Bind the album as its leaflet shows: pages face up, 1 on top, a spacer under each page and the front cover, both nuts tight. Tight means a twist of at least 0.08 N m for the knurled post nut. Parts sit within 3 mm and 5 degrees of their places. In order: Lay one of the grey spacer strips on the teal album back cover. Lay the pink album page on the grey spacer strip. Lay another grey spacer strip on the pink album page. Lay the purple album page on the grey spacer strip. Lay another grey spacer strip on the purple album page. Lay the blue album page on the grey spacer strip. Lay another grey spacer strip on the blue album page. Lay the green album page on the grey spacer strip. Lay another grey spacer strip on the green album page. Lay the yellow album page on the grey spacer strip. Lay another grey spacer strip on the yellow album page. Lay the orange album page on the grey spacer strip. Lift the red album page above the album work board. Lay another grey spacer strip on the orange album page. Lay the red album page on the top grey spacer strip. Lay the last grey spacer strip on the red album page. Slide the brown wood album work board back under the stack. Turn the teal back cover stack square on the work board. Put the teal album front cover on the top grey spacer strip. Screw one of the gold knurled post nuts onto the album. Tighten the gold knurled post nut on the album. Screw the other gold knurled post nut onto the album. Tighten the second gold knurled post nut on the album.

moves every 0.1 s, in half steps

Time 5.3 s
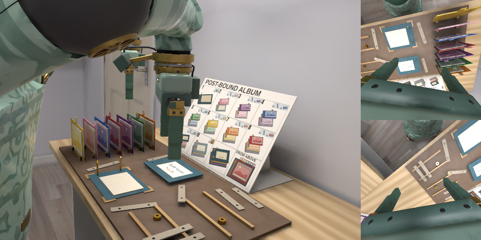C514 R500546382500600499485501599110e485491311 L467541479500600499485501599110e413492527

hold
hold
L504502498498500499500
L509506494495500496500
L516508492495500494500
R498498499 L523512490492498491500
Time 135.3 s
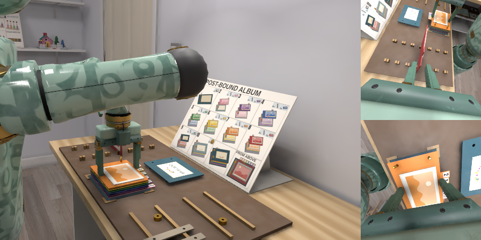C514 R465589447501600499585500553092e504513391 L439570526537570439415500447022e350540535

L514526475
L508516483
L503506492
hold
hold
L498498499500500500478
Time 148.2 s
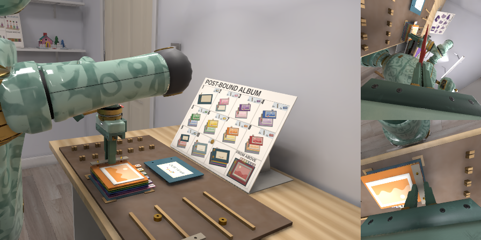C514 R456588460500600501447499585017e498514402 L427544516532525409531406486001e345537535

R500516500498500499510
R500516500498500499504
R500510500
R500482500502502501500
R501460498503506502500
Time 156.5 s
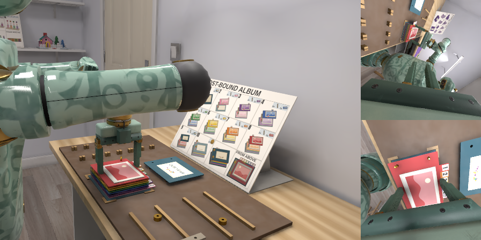C514 R465588448500600500585500553092e506518389 L428544517532524408531406486022e345537534

hold
R501500498
R502496497
R507484488500492500500
R512476477500484500500
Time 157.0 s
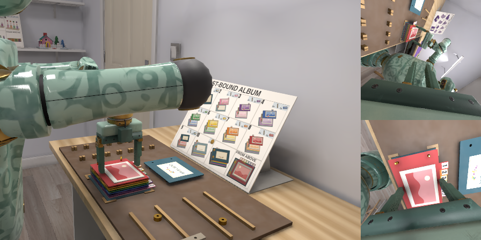C514 R466586446500600500582500557092e506517388 L428545517532524408531406486022e345537534

R522482461500474500500
R530492450500466500460
R533498442500464500460
R533500442500464500460
R533500442498462499487
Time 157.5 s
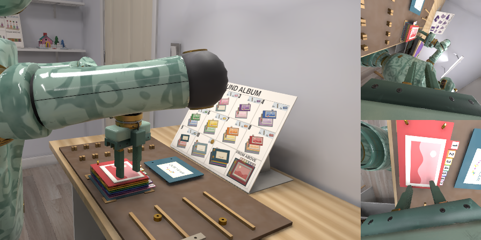C514 R474584432500600500561500579040e510513373 L428544517532524408531406486022e345537534

R533500442498462499500
R533500442500464500500
R534500445500464500500
R534498445498464499500
R532498444498462499500
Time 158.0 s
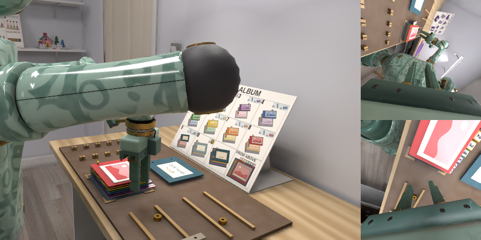C514 R484584417500600500530500595040e511511354 L428544517532524408531406486022e345537534

R533500442498462499500
R533500442498464499500
R532500444498464499500
R532500444500462500500
R534500445500462500500
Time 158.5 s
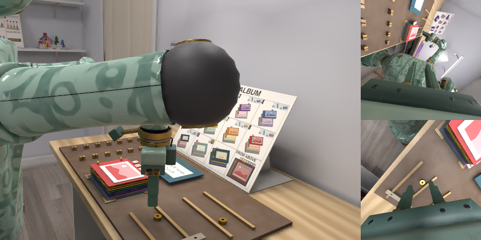C514 R493584402500600501495499600040e507510334 L428544517532524408531406486022e345537534

R534500445498464499500
R533500442498464499500
R532498444498462499500
R532498444498462499500
R534500445498464499500
